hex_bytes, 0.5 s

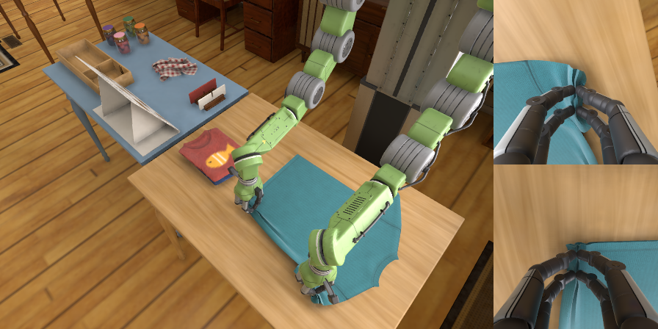R -24 946 586, 0 100 0, 70 0 71, 0, tips 18 -6 147, 18 9 147, -18 7 147, -18 -8 148. L 155 929 304, -1 100 0, -96 -1 -29, 0, tips 18 6 147, 18 -8 147, -18 -8 147, -18 8 147. Base. Camera 972, -3 78 63, 100 4 0

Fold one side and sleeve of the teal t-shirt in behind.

80687C766800800800FFF8008008008008008008008008008008008007486AF62780E805628FFF800800800800800800800800800800800800800800800
